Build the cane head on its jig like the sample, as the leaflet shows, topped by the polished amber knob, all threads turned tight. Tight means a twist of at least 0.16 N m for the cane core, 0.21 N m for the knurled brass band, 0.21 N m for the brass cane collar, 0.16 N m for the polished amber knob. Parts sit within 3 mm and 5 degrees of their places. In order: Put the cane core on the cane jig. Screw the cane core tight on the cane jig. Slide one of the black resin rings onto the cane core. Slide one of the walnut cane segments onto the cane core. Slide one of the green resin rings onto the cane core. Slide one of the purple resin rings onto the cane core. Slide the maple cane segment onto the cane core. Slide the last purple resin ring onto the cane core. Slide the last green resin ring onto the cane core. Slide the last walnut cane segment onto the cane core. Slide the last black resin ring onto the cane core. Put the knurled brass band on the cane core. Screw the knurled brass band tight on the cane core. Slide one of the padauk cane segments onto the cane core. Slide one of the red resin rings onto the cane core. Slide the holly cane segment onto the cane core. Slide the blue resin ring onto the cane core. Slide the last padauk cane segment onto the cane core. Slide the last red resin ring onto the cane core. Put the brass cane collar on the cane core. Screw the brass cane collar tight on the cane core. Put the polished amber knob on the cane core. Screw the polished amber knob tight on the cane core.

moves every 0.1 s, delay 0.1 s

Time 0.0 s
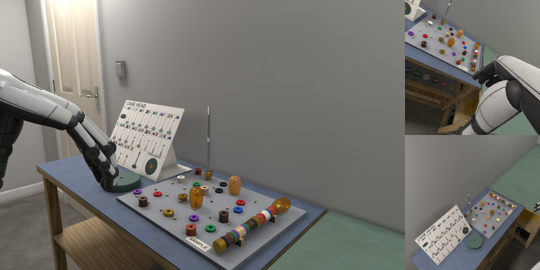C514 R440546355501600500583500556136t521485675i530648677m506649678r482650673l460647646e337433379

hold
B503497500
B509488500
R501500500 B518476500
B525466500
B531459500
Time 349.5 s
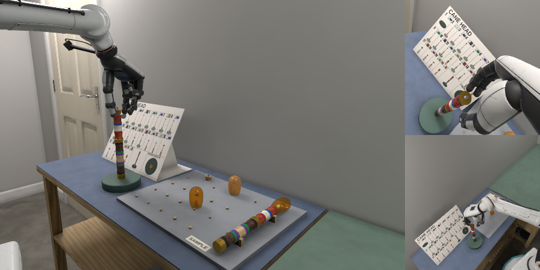C514 R428536493499600497533503594048t521531677i534600678m509600678r486557594l469556585e371485373

R495497502502470501500t500504499i499496499m500496499r500500498l501500498
R495497501502469501500t500502500i500498500m500499500r499500500l501500500
R495497500501467501500t500503500i500497499m500498499l501500500
R496497500501466501500t500499500i500501500m500501500r500500501l500500501
R497498499501466502500t500500501
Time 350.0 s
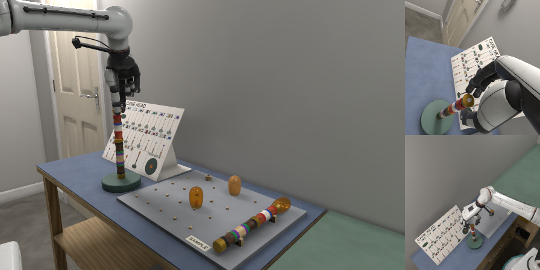C514 R425535494501600499473501596041t521535676i534596678m509597677r485557593l470556584e377486381

R499499499500465502500
R500499499499464502500t500501500
R500499500499463502500
R500500500499465502500
R500500500499473502500
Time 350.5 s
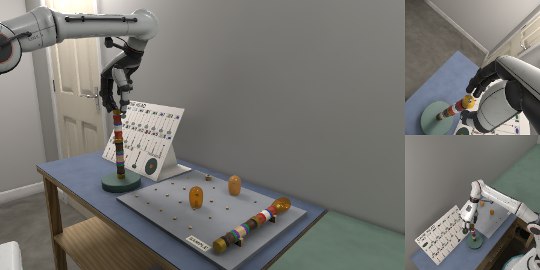C514 R425534494501600501418500558041t521535676i533597678m509598677r486557593l470556585e391492397

R500500500498481501500
R499499499498490501500
R499500499499497501500
hold
hold
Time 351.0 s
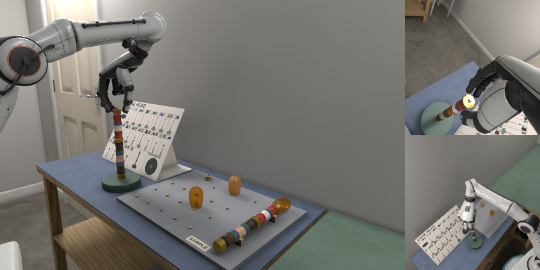C514 R425535495500600501407500536041t521535676i533597678m509598677r486557593l470556585e398498408

R499499498t500501500i500498500m500499500
R499498497499501500500t500504500i500496500m500496500
R499498497i500496500
R499499497500501500500t500504500i500496500m500496500
R499499498500502500500t500503500i500496500m500496500
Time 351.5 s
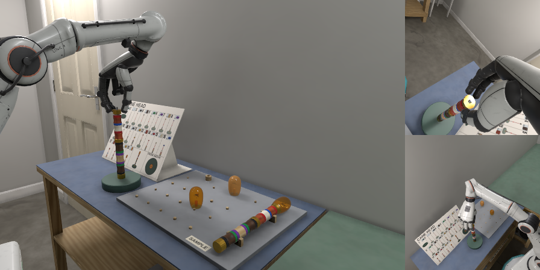C514 R425535494500600499407500537034t522538676i533594678m509594677r486557593l470556585e398498408

R500499498500503500500t500503500i500496500m500496500
R500499498500508500500t500503500i500496500m500496500
R500499498501516500500t500503500i500495500m500496500
R500499498501525499500t500504500i500501500m500501500
R500499498501532499500t500502499i500499499m500499499
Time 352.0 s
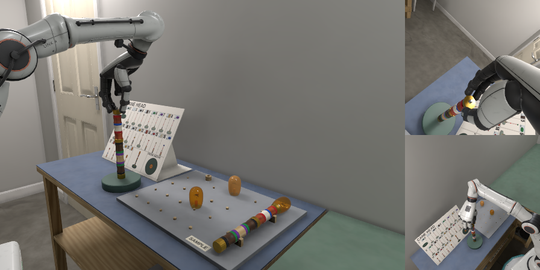C514 R425535494499600499416500554026t521542676i534589678m509590678r486557593l470556585e395495403

R500499499501537499500t501506498i499497498m500497498r500501497l501500497
R499499499501538499500t502510497i499493498m500494498r500500496l501501496
R499499498502537498500r500500496
R499498498502537498500r500500496l501501496
R499498498502534498500r500500496
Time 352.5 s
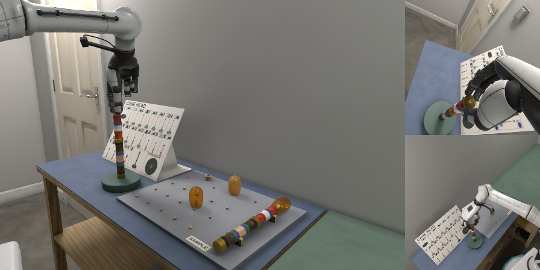C514 R425535494499600498470502595024t521543676i534589678m509589677r486557589l470556581e381487385

R499499498501532498500r500501496l501501497
R499499499501530498500r500501496l500501497
R499499499501529498500
R499499499501528498500t502510498r499501496l500501497
R499499499500528498500
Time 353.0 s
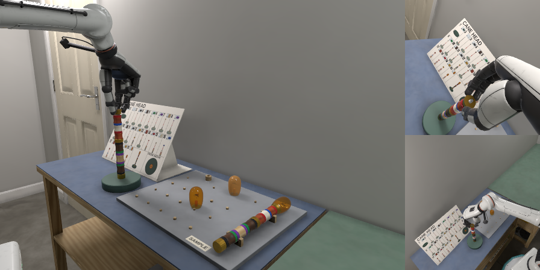C514 R424535494498600499529501596024t521543676i534589678m509589677r486558584l470558576e371485373

R499498499500529498500r499501497l500501497
R499499499500530498500
R499499499500533498500r500502498l500501498
R499499500499535499500
R500499500499540499500
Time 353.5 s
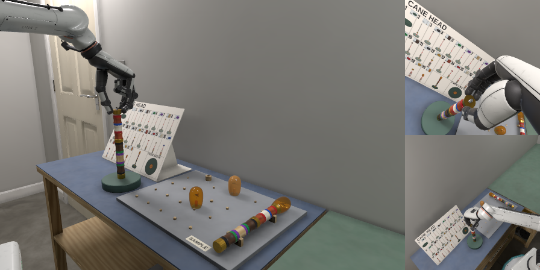C514 R424535494499600500577500564024t522544676i534589678m509589677r486560580l469559572e370485370

R500498500499545499500
R500498500499544499500
R500498501498541499500
R500498501498539499500
R500498500498536500500
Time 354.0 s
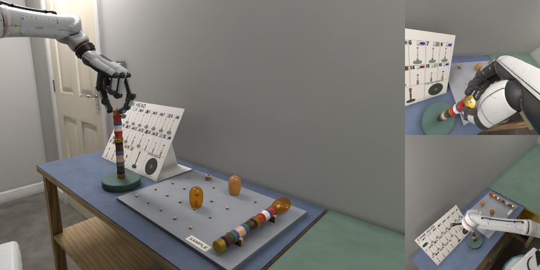C514 R424535494500600501599500488024t521543676i534589678m509589677r486560580l469560572e373487389

R500498500498529500500
R500499500498520500500
R500498500499511501500
R500498500499504501500
hold
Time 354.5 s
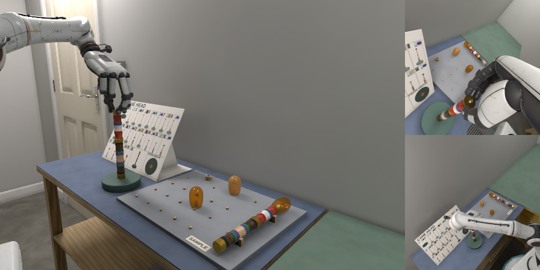C514 R424535495500600501586500450024t521544676i534589678m509589678r486560580l469560572e376492406

R500498499
Rt503508498i499495499
Rt501503499i500498499m500498499
Rt500499500i500501500m500501500
R500498499500499500500t500499500i500501500
R500498499500498500500t500498500i500502500m500502500
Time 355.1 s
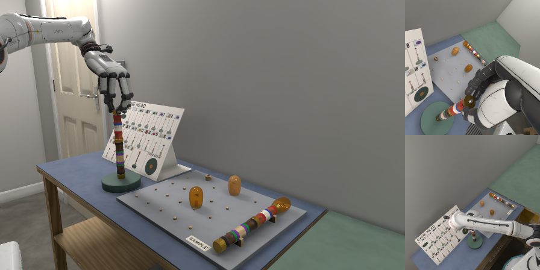C514 R424535494500600500586500450026t521543676i534590678m509590678r486560580l469560572e376493407

R500499499500496500500t500498500i500502500m500502500
R500499499500494500500t500495500i500505500m500506500r500499501l500499501
R500499498501489500500t500495500i500506500m500506500r500500505l501498505
R500499498501482500500t500496500r500498505l500498504
R499499498501473500500t501498500r500498510l501497508
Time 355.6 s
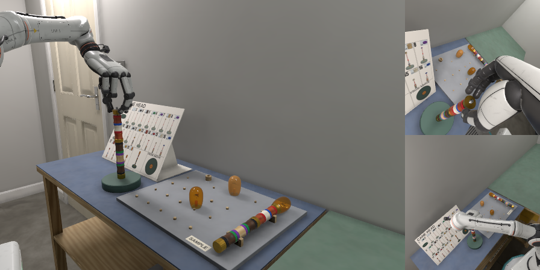C514 R424535495500600499591500460037t521538676i534595678m509596678r486559581l469559574e375491404

R499499498501466500500t501499500l500499505
R500498497501462500500r500499506l500501504
R500499497501460500500r500500503l501500502
R500499498502457501500r500500503l501500502
R500499498502456501500
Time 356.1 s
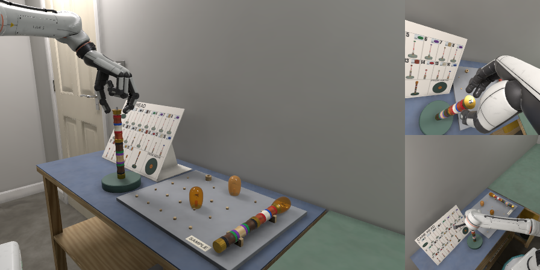C514 R424535494500600497597501523040t521536676i534597678m509598678r486557592l469557581e372486383

R500498498503459500500l500499502
R500498498503463500500
R501498497503467501500
R501498498502470501500
R501499498502473501500
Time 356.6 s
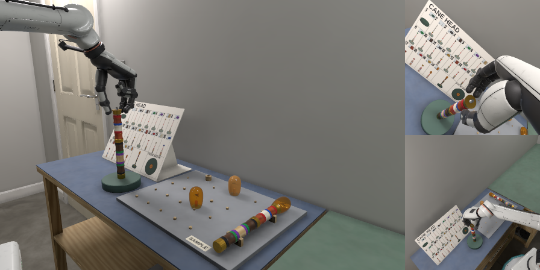C514 R424535494500600498555502583041t522536676i534597678m509598678r486557594l469556584e370485371

R501500499502473501500
R501499499501472501500
R501499499501471501500
R501500499501471502500
R501499499500469502500
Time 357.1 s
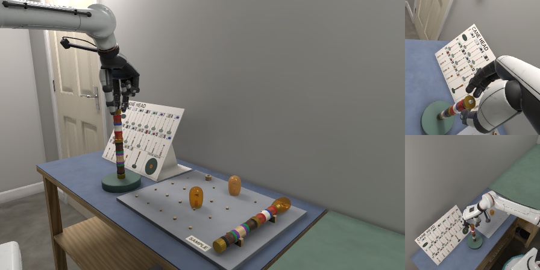C514 R424535494501600499504501600041t522536676i534597678m509598678r486557594l469555584e372485375

R501499499500467501500
R501499499500466502500
R501500499500464502500
R501500499499463502500
R500500499499463502500
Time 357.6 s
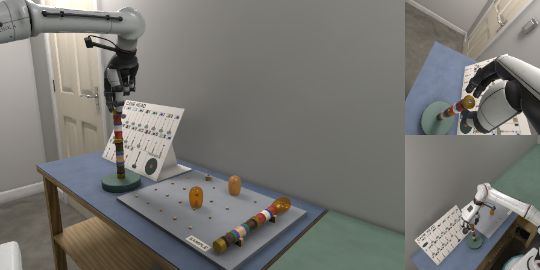C514 R425535494501600501444500583041t522536676i534597678m509598678r486557594l469555584e384488389

R500500499499465502500
R500499499498472502500
R500499499498480501500
R499500499498490501500
R499500498498496501500
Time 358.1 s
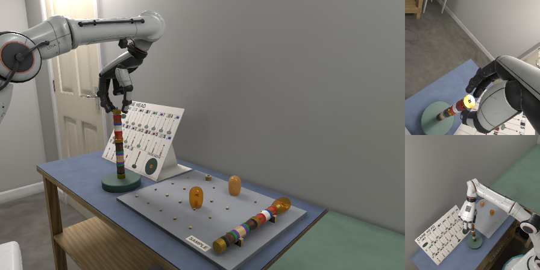C514 R425535494501600501408500539041t522536676i534597678m509598678r486557594l469555584e397497406

hold
hold
hold
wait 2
R499498498
hold
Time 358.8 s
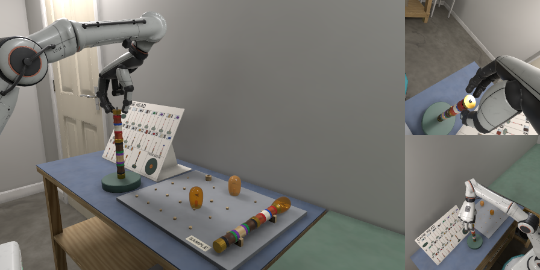C514 R425535494500600499407500536041t522536676i534597678m509598678r486557594l469555584e398498408

hold
hold
R499499499501501500500t500503500i500496500m500495500
hold
R500499498500501500500t500503500i500496500m500495500
R500499498500501500500t500503500i500496500m500495500
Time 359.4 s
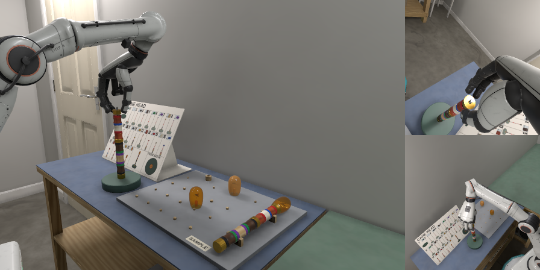C514 R424535494500600500407500536035t522538676i534595678m509594678r486557594l469555584e397498407

R500499499500502500500i500496500m500495500
R500499499500504500500t500503500i500496500m500495500
R500499498500508500500t500503500i500495500m500495500
R500499498501515499500i500495500m500500499
R500499497501525499500t500501500i499500500m500498499
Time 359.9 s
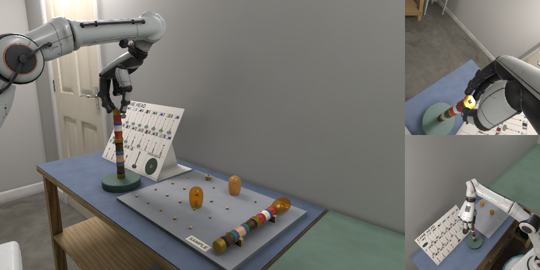C514 R425535494499600499410500543026t522541676i534589678m509589678r486557594l469555584e396496405

R500499497501532499500t501505499i499499499m500496498r500500498l501500499
R500499498501536499500t501510498i499497499m500493498r500500496l501501496
R500499498501538499500t501511497i499495498m500492497r500500496
R499499498502538498500t501511497i499494498r500500496l501501496
R499499498502536498500r500500496l501501497
